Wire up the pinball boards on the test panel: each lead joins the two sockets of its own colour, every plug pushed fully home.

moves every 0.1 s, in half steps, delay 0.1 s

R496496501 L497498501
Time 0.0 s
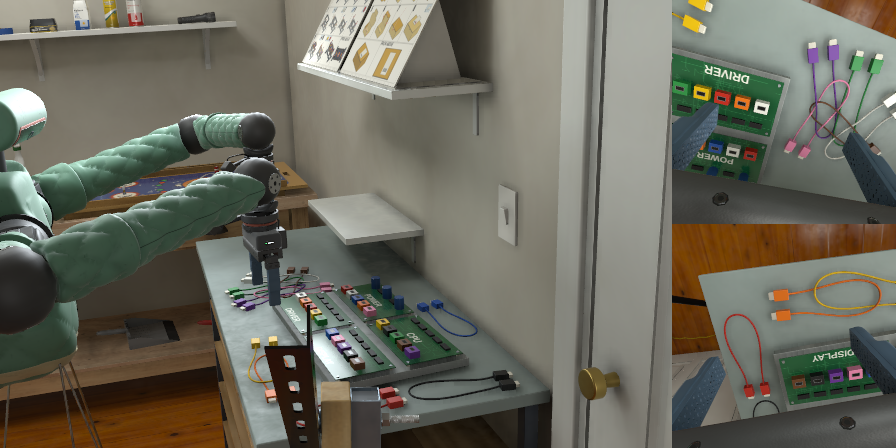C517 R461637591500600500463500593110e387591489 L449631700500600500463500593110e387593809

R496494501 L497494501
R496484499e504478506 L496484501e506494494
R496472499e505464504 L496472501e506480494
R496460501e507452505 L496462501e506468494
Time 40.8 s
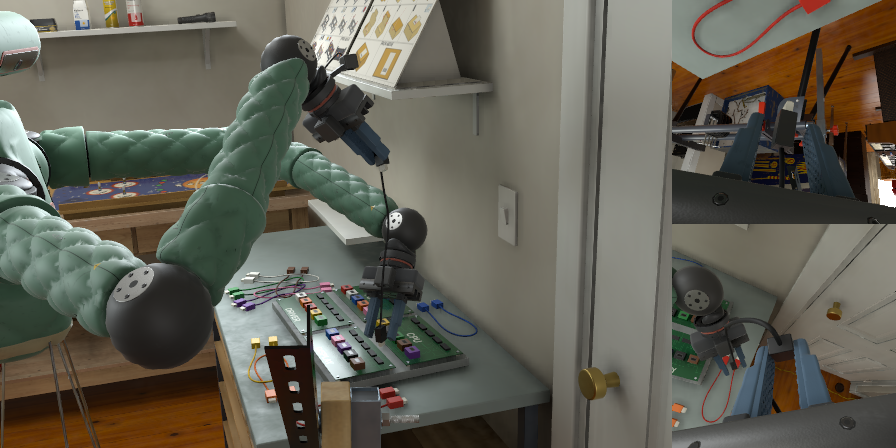C517 R517569564563575520566462436019e447585448 L514655574473575439588494453025e445586700

hold
hold
R497498503 L496498505
R492510510502502501500 L497498514500496500500
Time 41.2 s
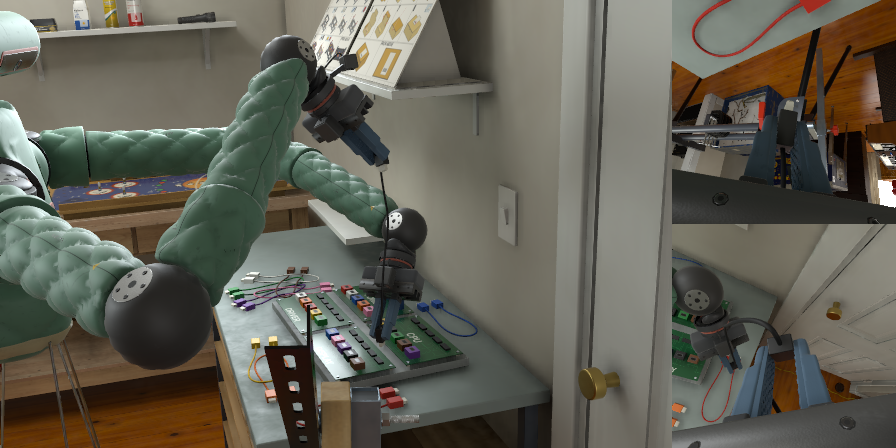C517 R517569564563575520566462436019e447585448 L514655574473575439588495453013e445586700

R487526519504504499500 L499496525503492499500
R481552529508508501500 L500496547503488499500
R476572538510510502500 L500498564503482499500
R473584546510512502500 L502498577502476501500
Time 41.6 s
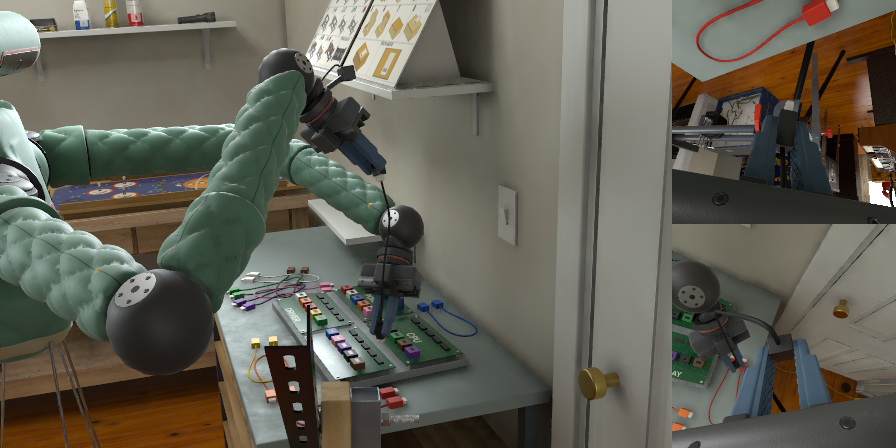C517 R515576567563575521564464432019e447588448 L514655580476576439591495458013e444584706

R472590549513512500500 L503498586504472501500
R472588547513512500500 L503500586502474501500
R472588543514512503500e506540513 L504500584502474501500
R471590545514512503500e509542516 L505498587500472500500
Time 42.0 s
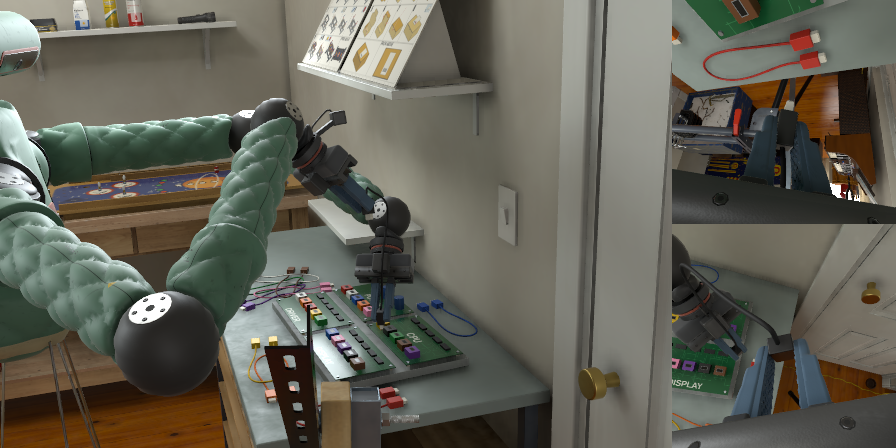C517 R509599579565573521557473423019e448598451 L516656600490577436598496479013e435578726

R471586545512512502500 L503498586500474500500
R470588547512512502500 L502498588497474501500
R473590546512512502500 L504496589497474501500
R473590546512512502500 L503498586497474501500
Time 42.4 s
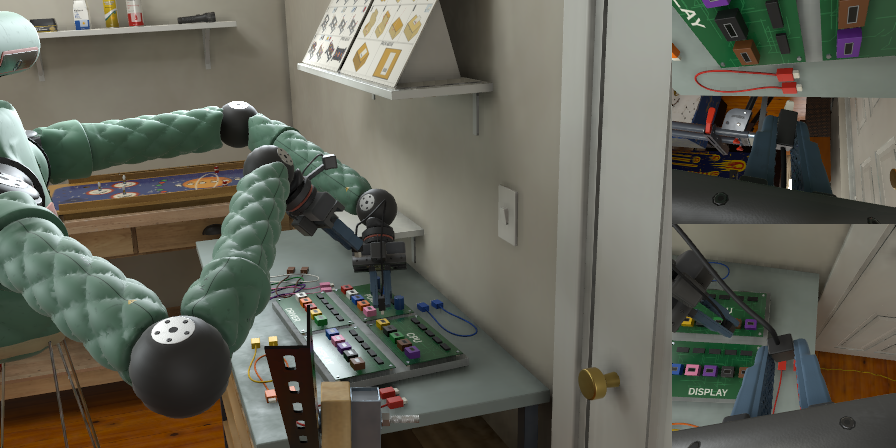C517 R504616587565572522551480416019e450606454 L517656617501576435600496498013e428576737

R473588546513512500500 L502498584496474501500
R471588545513512500500e508564537 L503500586493474502500
R471588545512512502500e507564539 L504500584493474502500
R472586549514512503500e506568543 L503504573493476502500
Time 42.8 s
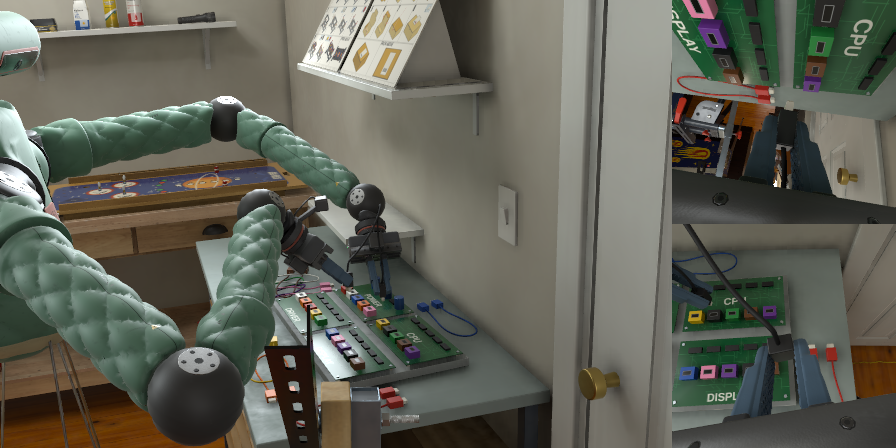C517 R499637597567571523543489410019e452619461 L518656635513574434598498517013e419574750

R471582551515512501500 L504514559494480500500
R473572550511510500500 L504532536496486501500
R482560544508508501500 L504548512
R496566535 L505554493500496500500
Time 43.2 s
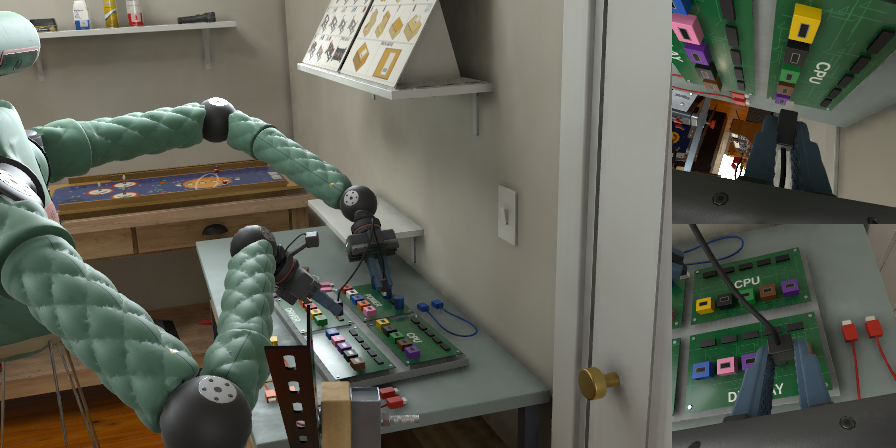C517 R494655608568569524535498406019e452634470 L520660648523571433595500532013e412576757

R511568523502502501500e496534522 L507548481
R520558516e498522516 L504538476
R524540511 L504524478
R518524509 L502512484
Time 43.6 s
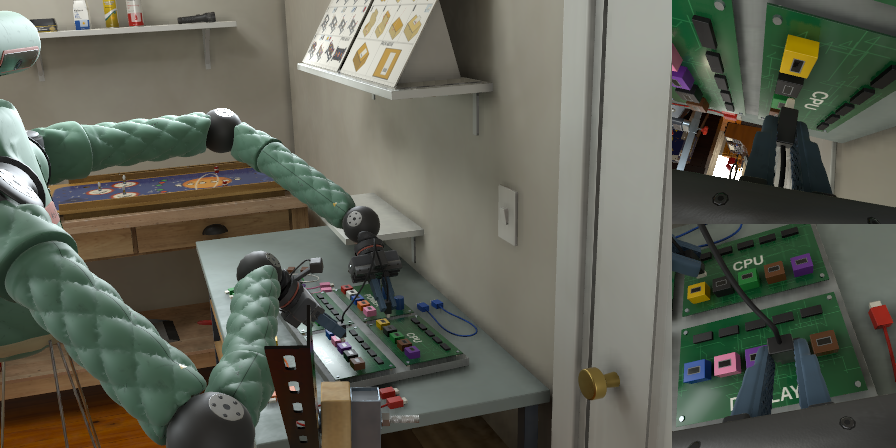C517 R496670613568569524532501405019e452642475 L522671645524571434594500534013e415582753

R511512506 L501504492
R504504506 L499500497
hold
R497496501
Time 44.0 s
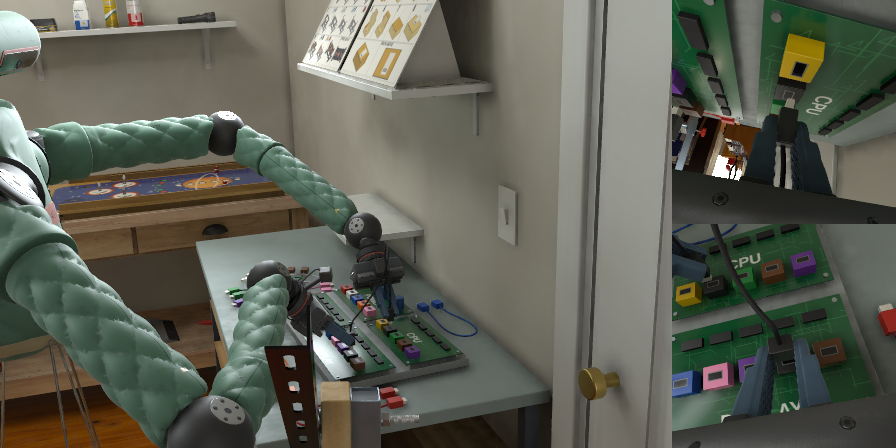C517 R499674615568569524532501405019e451644477 L522674642524571434594500534013e417584751

hold
hold
hold
R496500501 L496498499
R496502501 L496500499
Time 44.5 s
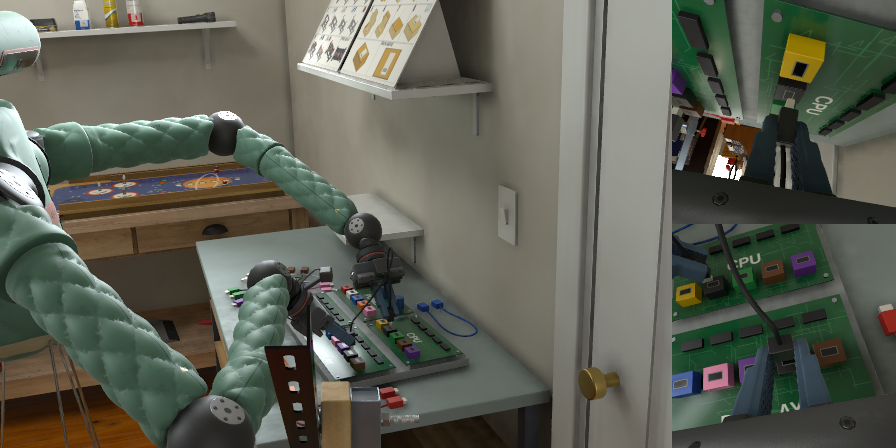C517 R499674615568569524532501405019e451644476 L522674642524571434594500534013e417584751

R496504499 L496502499500502500500
R496506499 L496504499
R496510501e510488502 L496506499
R497510501e518476502 L498508499
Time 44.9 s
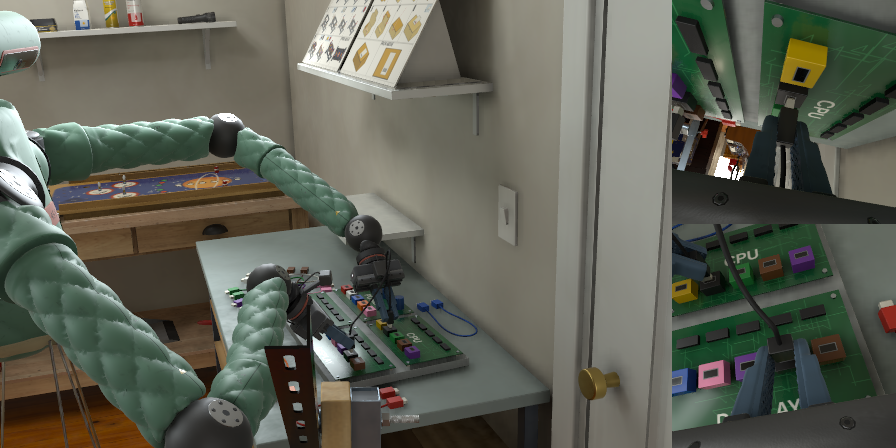C517 R499676614568569524532501405019e451644476 L522675642523571433594500533013e418585751

R497508501e518476502 L497506501
R498506499e514482503 L497508501
R498506499e509490505
L497506503501500503500
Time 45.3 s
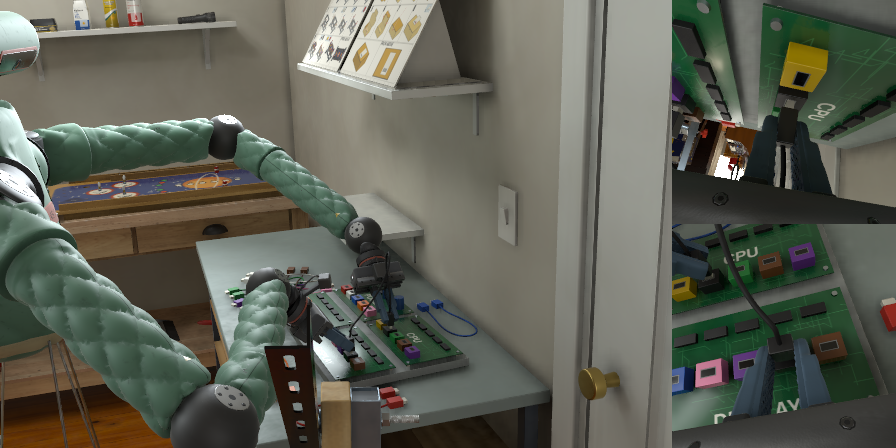C517 R499677614569569525533501405019e454638475 L522676641524570433594500533013e418587751

hold
hold
R497508501e509494505 L497508503
R497512501e517480506 L497514503
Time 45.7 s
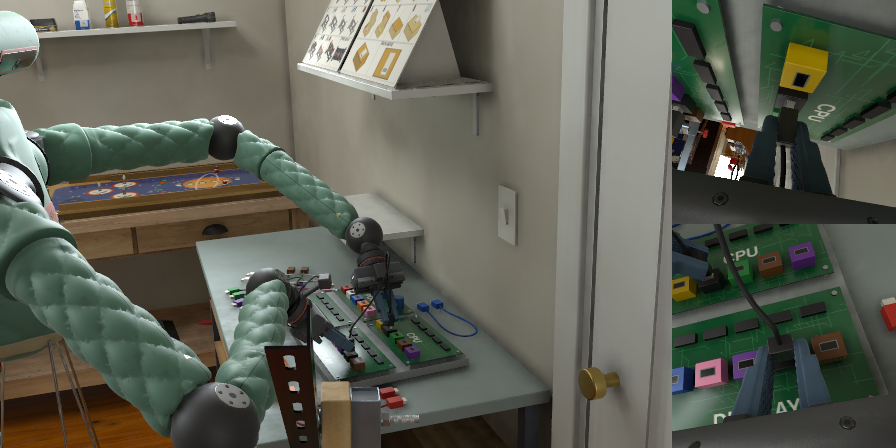C517 R499677614569569525533501405019e454638475 L522676641523570433594500533013e418587751

R497516501e525464507 L497518503
R497522501e529456508 L497522503
R499526502e528460510 L497526503
R499522502e524468511 L497528503
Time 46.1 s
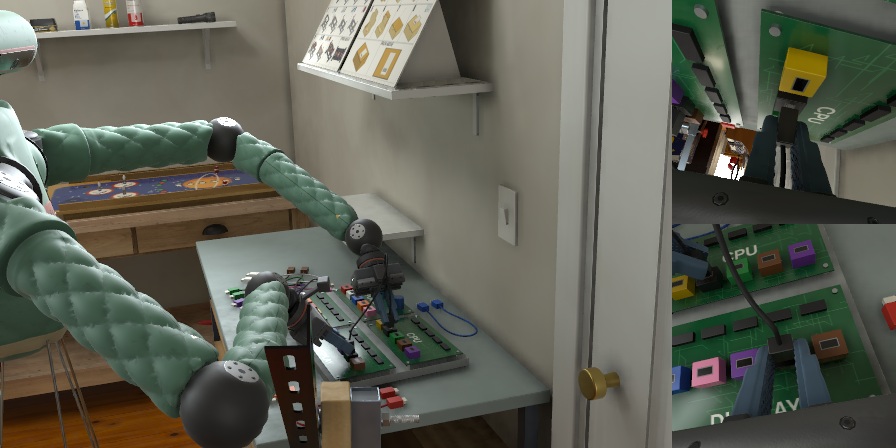C517 R499678614570567525532501405019e460628476 L522678642523570433594500533013e418589750

Re512484507
hold
R498510499 L497510503
R498502499 L497500503
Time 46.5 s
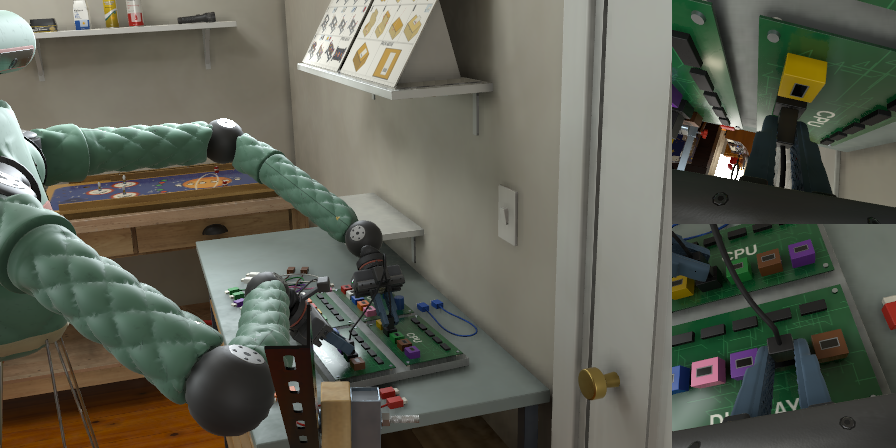C517 R499678614570567524532501405019e461626476 L522678642523570433594500533013e418589750

R497498501 L497498503
hold
hold
hold
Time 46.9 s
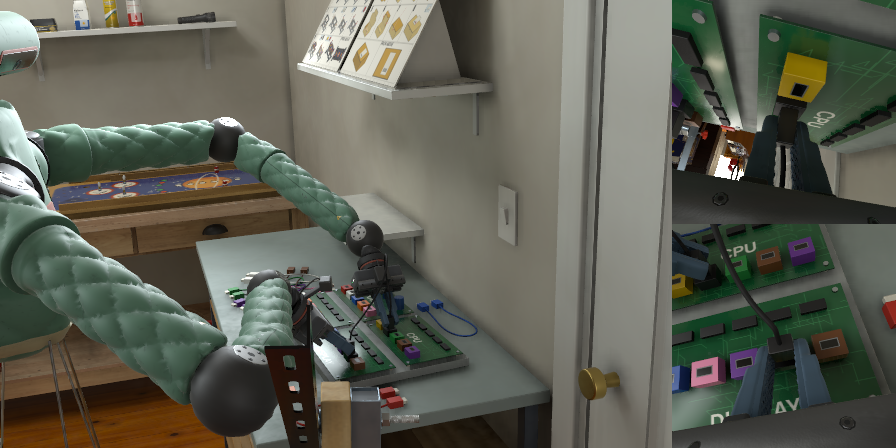C517 R499678614568569524532501405019e461625476 L522678642522571433594501533013e418588750

hold
hold
hold
R497498501500500500510 L497496503501500498510
R497498501500498500507 L497496503500500500509
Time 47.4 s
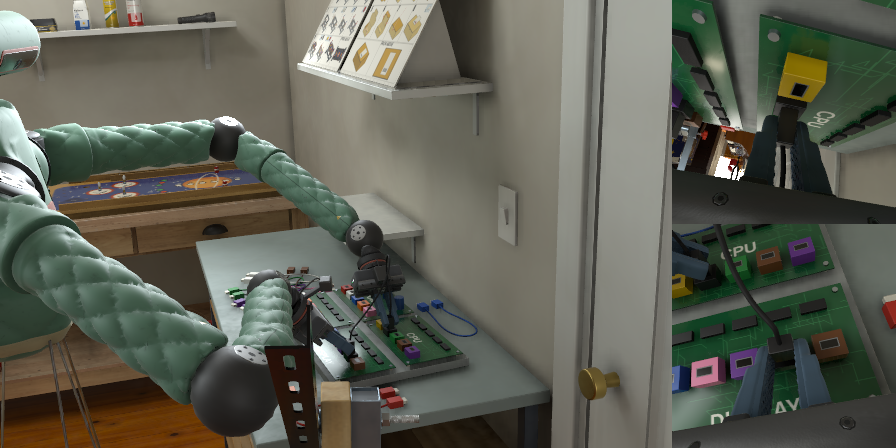C517 R499678614568569524532501405019e461625476 L522678642523571433594501533013e418587750

hold
hold
R496496501
R490492498 L495496502
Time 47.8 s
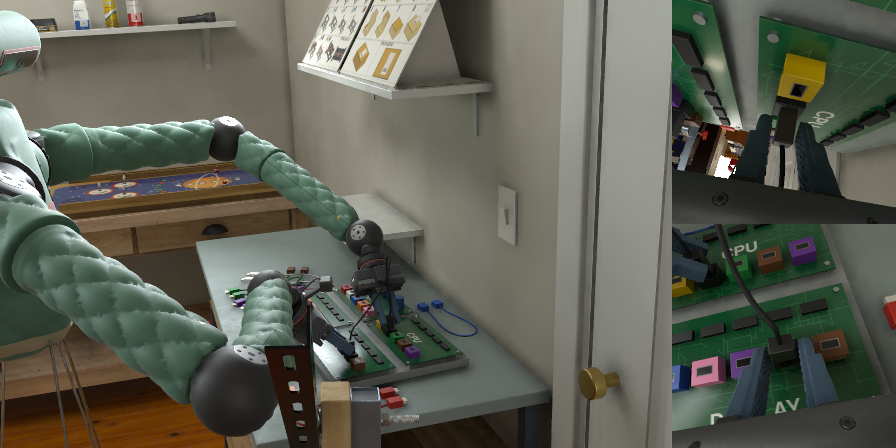C517 R499679614568569525533501406026e461625476 L522678642523571433594501533022e418587751

R481482493 L493490508
R470468489 L492484516
R462452488499502502500 L490474522
R459440490500504506500e509476499 L487466529
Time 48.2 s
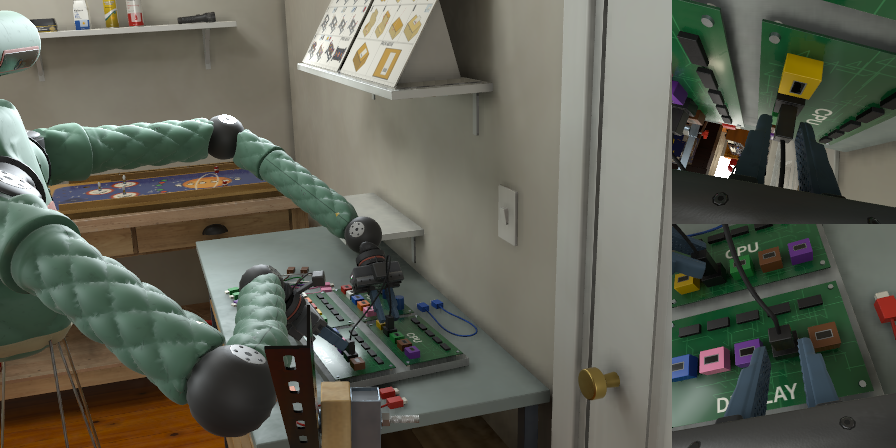C517 R493672612567570524533501406026e460623474 L521675645523571433594501533022e416585753

R467432492501508515500e515466499 L487458529503500499500
R479424494502512524500e518464509 L489452530506500500500
R486424497501514528500e522462514 L489446524511500504500
R488424498499514532500 L492442516517500506500
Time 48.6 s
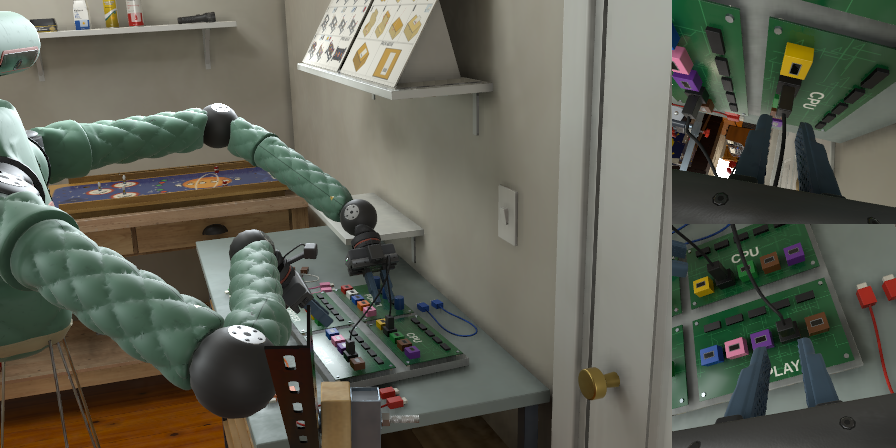C517 R488657610557579520524507403026e463615474 L519665651522574437594500533022e413575756

R490422498501516532500 L494436511521502506500
R488422498499518532500 L493434508523504506500
R494424506500520530503 L492432510523502506500
R507430522505520527500 L494430511525502507500
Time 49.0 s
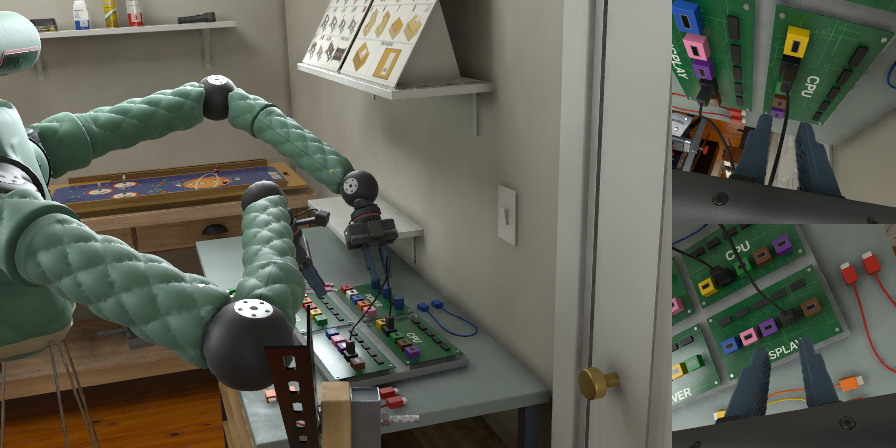C517 R487642610541590515511511401026e467609477 L518653653518583448595499532022e414560753

R521444542509522522505e531488549 L493434512523502508500
R537456562515524518500 L491434512521502507500
R549470577518526515500 L484438520517502506500
R554486581518526515500 L478444526509502503500
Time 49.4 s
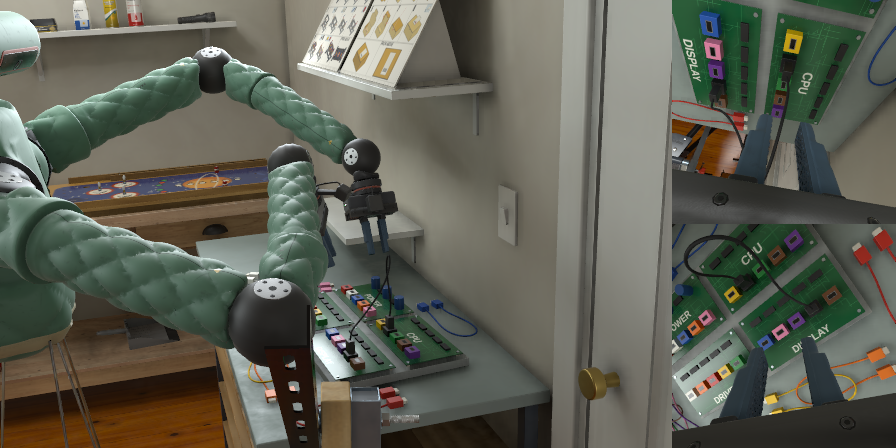C517 R495631622528594518489522403031e475607490 L517638656513592463595499530022e414539746

R556494586518526515500 L469454533502502501500
R554496587518526515500 L461466543494504498500
R554498585518526515500 L454476551490504498505
R555496584517526517500e519518577 L451484553490502498500
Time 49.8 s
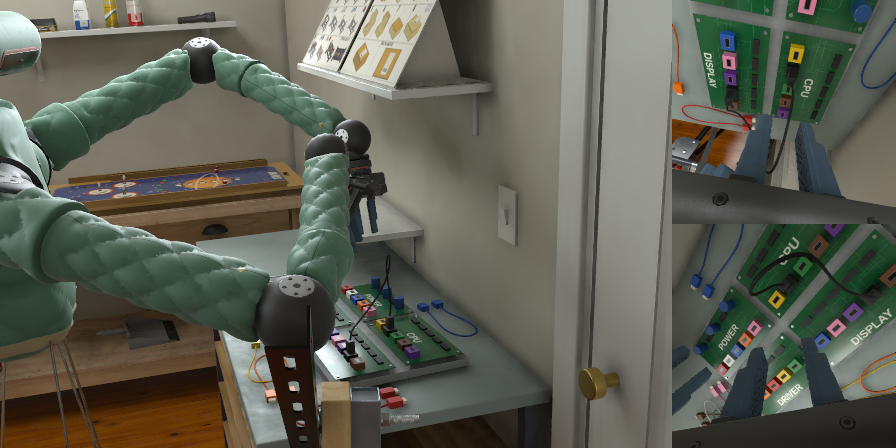C517 R506630639521595525469530410031e479610503 L511631663512591462596499528022e407536752

R557498584517528517500 L451490554490502498508
R556496582515526516500 L451492553490502498500
R556498582515526518500 L451494554490502498500
R557496584515526518500 L451492554490502498500
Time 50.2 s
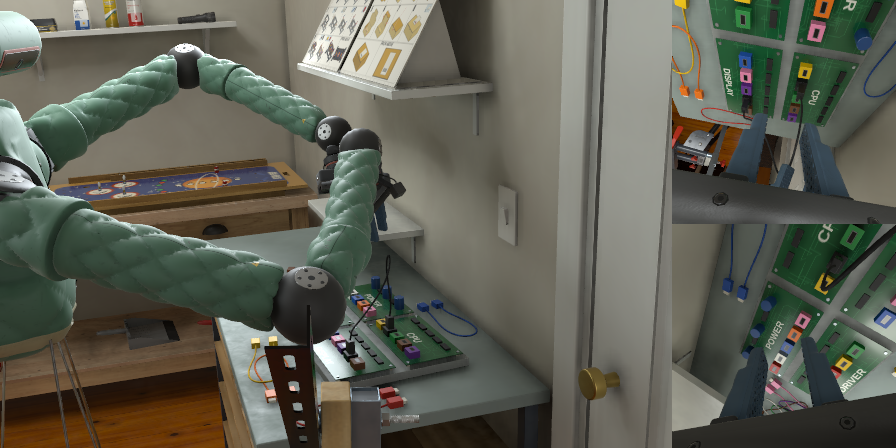C517 R521630660512593534444535424031e484614524 L499629677513588453596500527030e389541769

R556498582515526518500 L451492553490504498505
R556500582514526520500 L451492554491504497500
R550514573514526520500 L451494554491502497503
R540536559514526520500 L449494552490502498500
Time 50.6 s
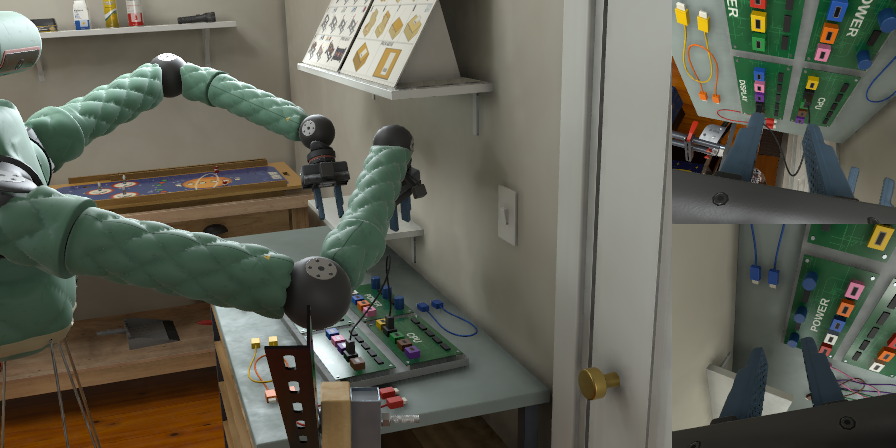C517 R533632678505591541426531440031e485617542 L489628690514584447597500525038e374548780

R533560544513526522500 L451492553490502498503
R523580532512526521500 L453490549490502498500
R518590526511526523500 L453492549490502498503
R518596526511526523500 L451494553488502498500
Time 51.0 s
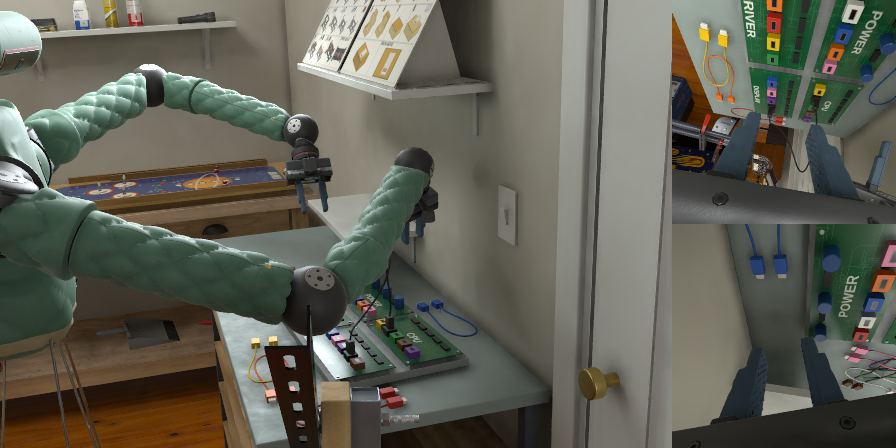C517 R539646686499588548413522457031e483624548 L479627700514579441597500524044e362553786

R518592528511524523500 L451494553491504497503
R516594527510524525500 L451492553491504497500e449528518
R515592524508522524500 L455492550490502498500
R513580517507518517500 L462492541492502499500
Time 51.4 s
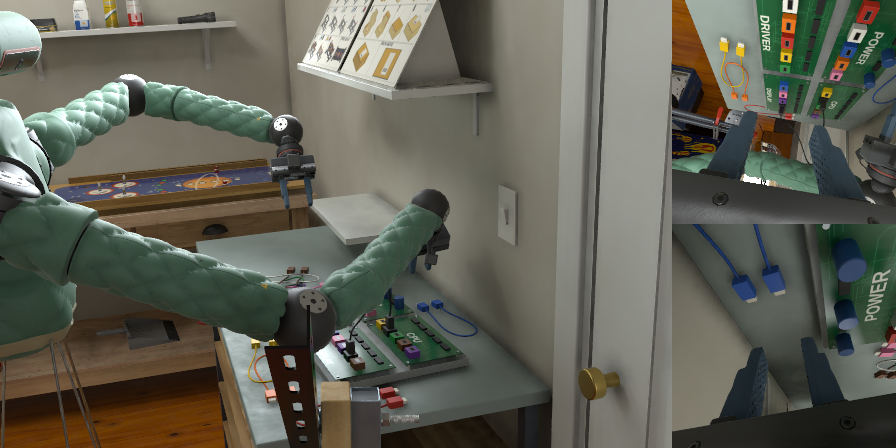C517 R543667693492583555403507475031e478636556 L469626713515574434598500522047e346560792

R509562510504512512500 L470492530494502498503
R503542503 L479494518496500499500
R500520500502502501500 L488496509
L496496501
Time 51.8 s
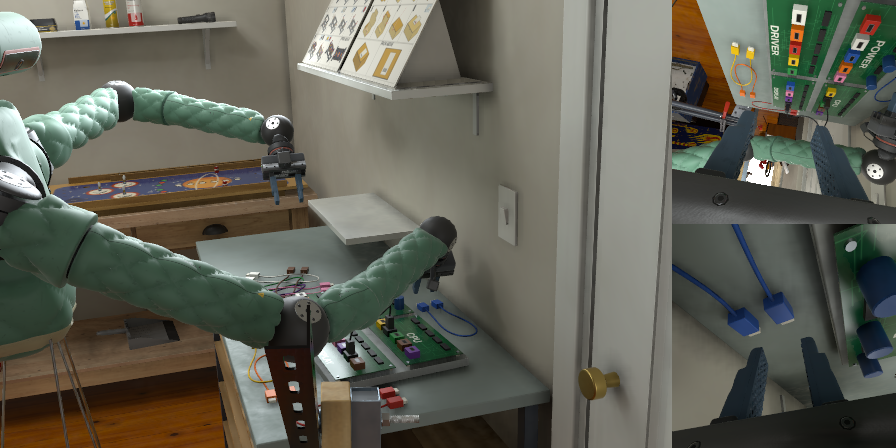C517 R545680695489581558402500482031e475642561 L463625719515571431598500521050e336564795

R499498496500500500500
hold
hold
R496496499
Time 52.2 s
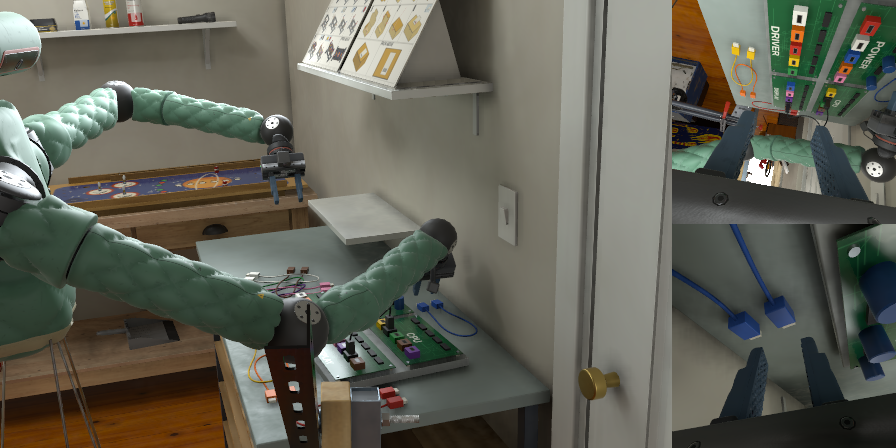C517 R545681695489581558402500482031e474643561 L463625720515571431598500521050e335564795

hold
L498496493
hold
hold
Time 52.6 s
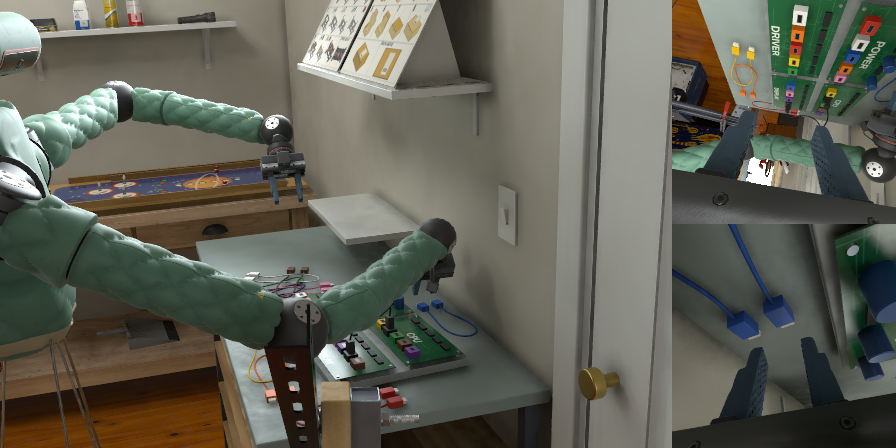C517 R545681695489581558402500482031e474643561 L463625719515571431598500521050e335564795

hold
R497506497 L499498497
R498516495498502499500
R498528495
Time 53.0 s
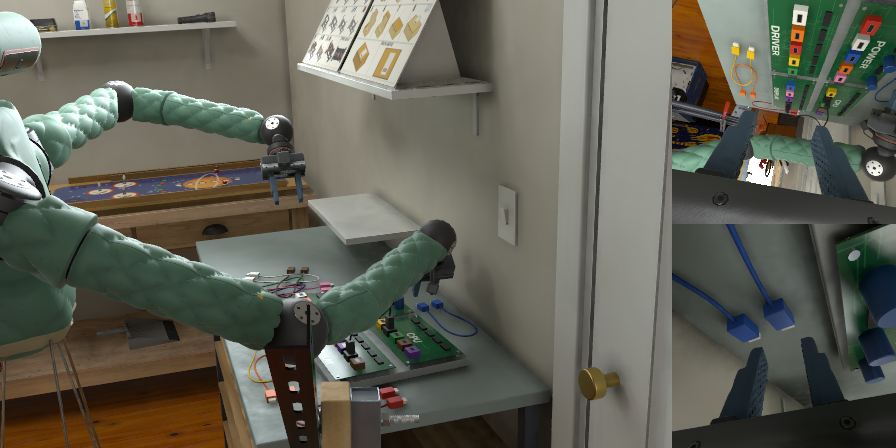C517 R544682695490581558402500482031e474643561 L463625719515571431598500521050e335564795

R498534495498502499500
R497530497
R499518497
R499510497
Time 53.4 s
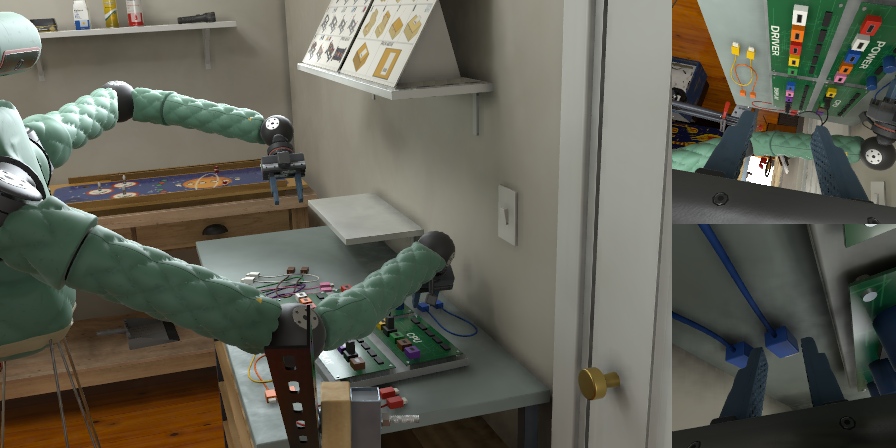C517 R544690694490582557401500483031e473646561 L464625719515571431598500521050e336564795

hold
R499498497
R499498497500500500469
L499496497
hold
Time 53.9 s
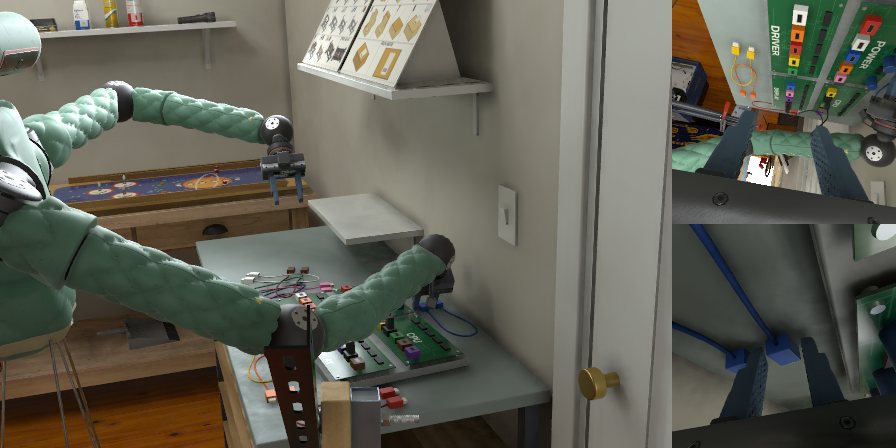C517 R544691695490582557401500483031e473646561 L463625719515571431598500521050e336564795

hold
hold
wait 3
R500496494
R501496492
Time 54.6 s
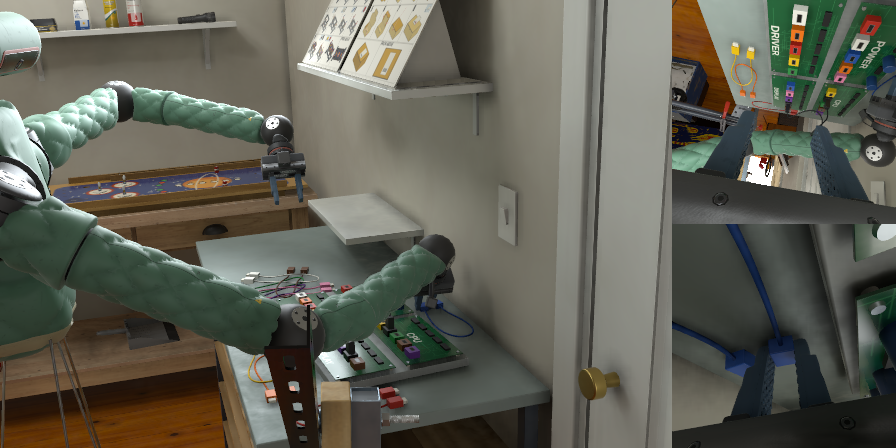C517 R544691694490582557401500483019e473646561 L464625719515571431598500521050e336564795

hold
hold
R497494497
R494486498
R489474496501500498500
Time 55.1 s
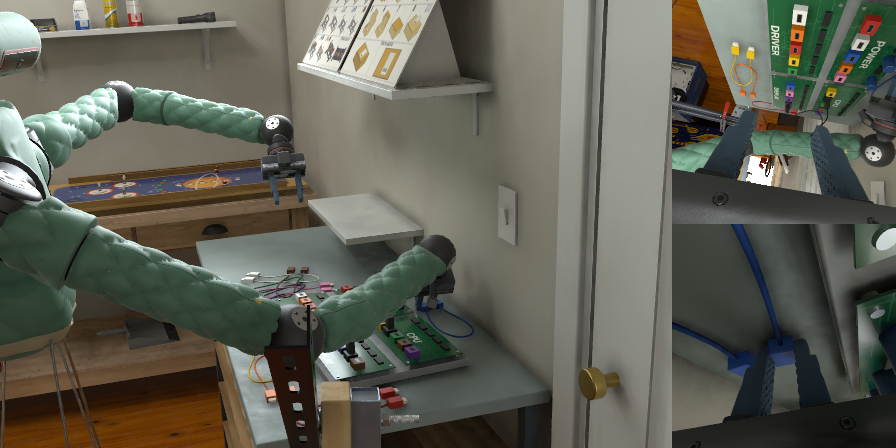C517 R544690694490582556401500483019e473646560 L464625719515571431598500521050e336564795

R475454493501496492500
R461436490498494489500
R453422489497492486500
R448414490497490486500
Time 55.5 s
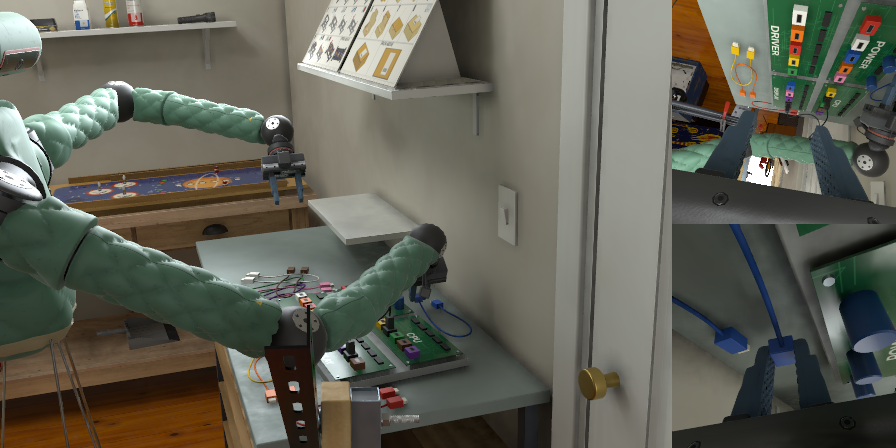C517 R540682693494583556402505481019e474645555 L464625719515571431598500521050e336564795

R446414489497490486500
R445416489497490484500
R441412487495490483500
R436410488495488483500
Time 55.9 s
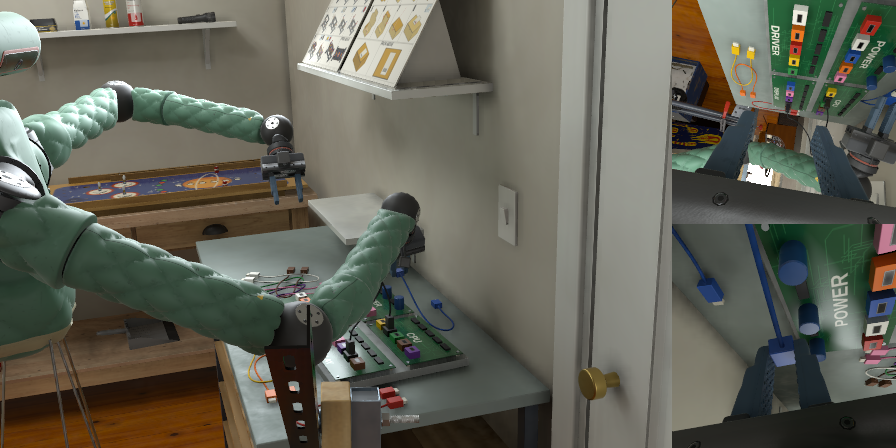C517 R528664691500585553405516474019e477639547 L463625719515571431598500521050e336564795

R437414486493488483500
R437412486494488481500
R439412487494488481500
R443412486493488483500
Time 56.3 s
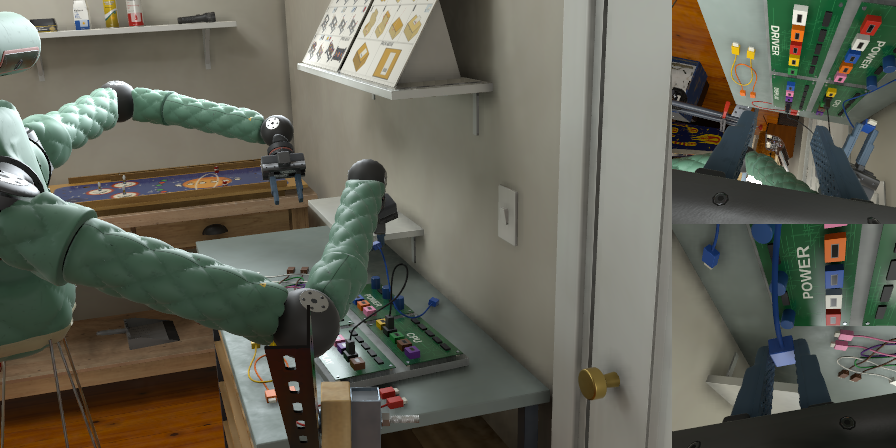C517 R515645689508586550410528466019e480631543 L464625719515571431598500521050e336564795

R448410485493488483500
R450404484492488482500
R452396485492488482500
R456396486492488482500
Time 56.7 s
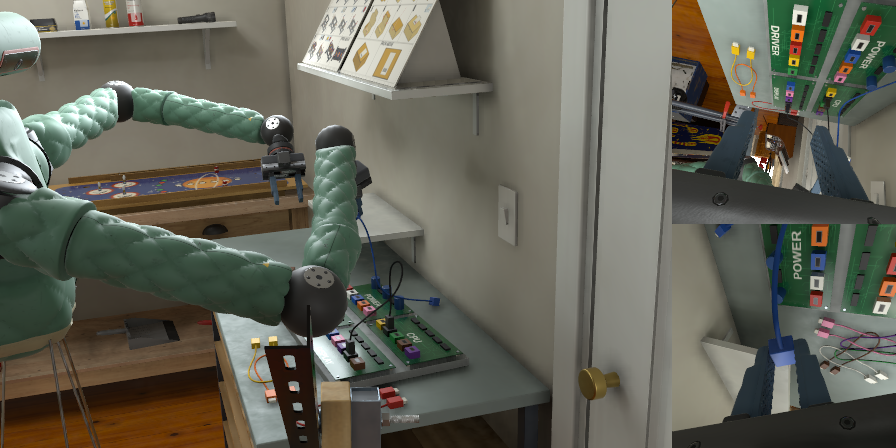C517 R503625686516587546419538456019e484620542 L464625719515571431598500521050e336564795

R459394485492488482500
R461396484491488484500
R464394483491488484500
R466394483492488482500
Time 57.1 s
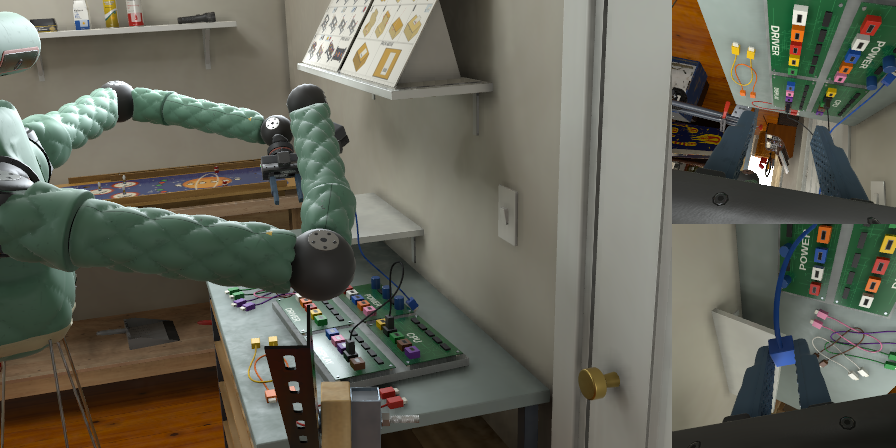C517 R493600683524588542430546445019e489601546 L463625719515571431598500521050e336564795

R466394481492488482500
R466394481491490484500
R466392483489490483500 L501496492
R466392483489488483500e501414522 L504496484
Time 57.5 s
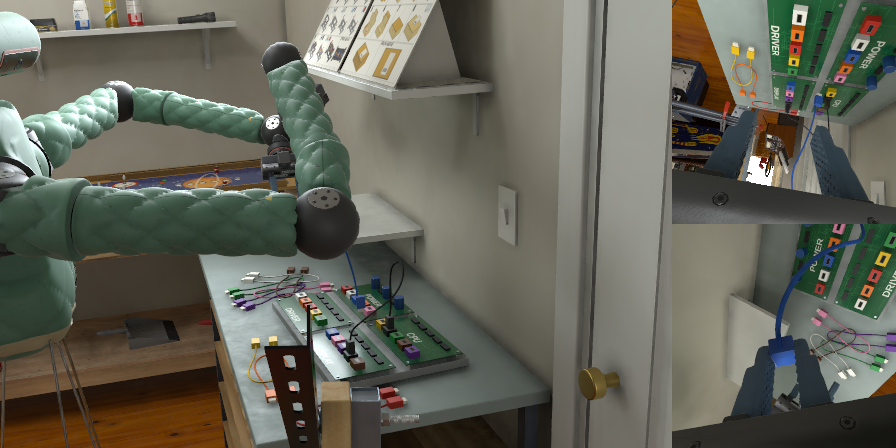C517 R487580680531587539440550437019e490588548 L464625719515571431598500521050e336564795

R467394484490488486500 L506496472500502500500
R471394485492490487500 L510496461
R475398487492492487500e491410514 L516498450
R477406487493494489500e485394499 L518498443500502500500
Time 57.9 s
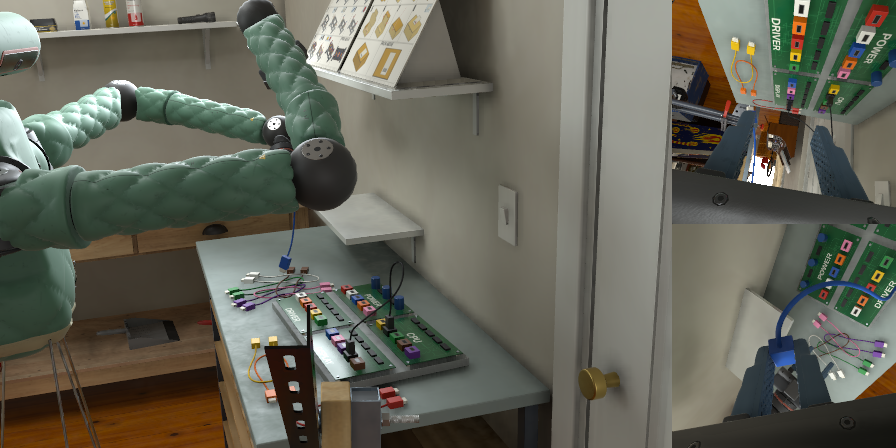C517 R479554677539585535453551428019e489563552 L466625713514571431598500520050e342563794

R479424488495494492500e483400488 L519496437
R483454488495494492500e484426486 L517496440
R486474491496496492500e487448489 L515496448
R488490493497496497500e492472493 L512496460
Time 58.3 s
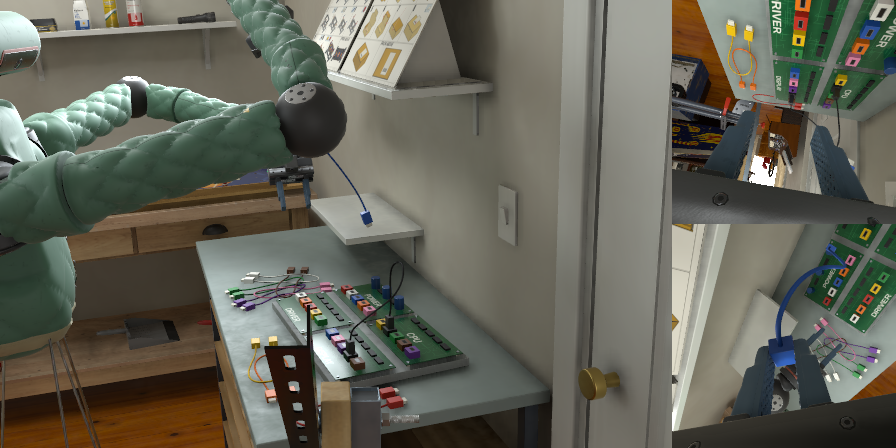C517 R476541675544584532460550423019e485544548 L470625700513571431598500519050e351560791

R491498495499498497500e495482496 L509496474500502500500
R495498496499498497500e495484496 L505498481
Re498494499
hold
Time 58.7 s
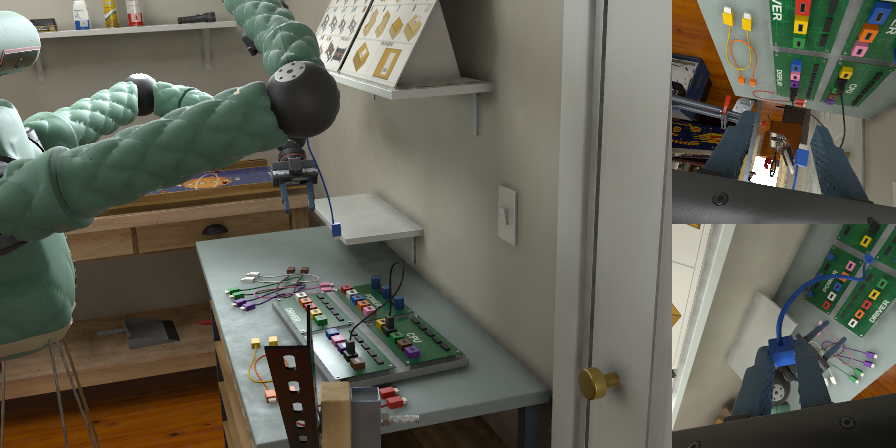C517 R475540675545584532462550422019e484539546 L472625695513571431598500518050e354560790

hold
hold
hold
hold
